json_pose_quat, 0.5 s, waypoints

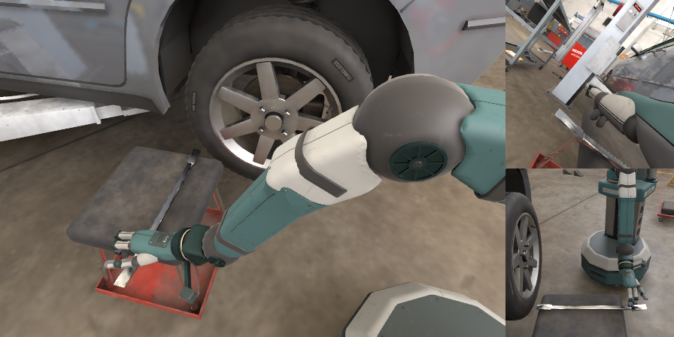R 675 398 457, 36 27 -89, 79 43 45, 0, tips 64 96 80, 24 81 105, 5 84 111. Camera 304 430 1038, 50 -51 -70, -69 -72 2
{"arm": {"position": [0.675, 0.398, 0.457], "rotation": [0.091, 0.492, 0.839, 0.212], "gripper": 0.000, "thumb": [0.064, 0.096, 0.080], "index": [0.024, 0.081, 0.105], "middle": [0.005, 0.084, 0.111]}}

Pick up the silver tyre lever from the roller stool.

{"arm": {"position": [0.691, 0.408, 0.411], "rotation": [0.091, 0.492, 0.839, 0.213]}}
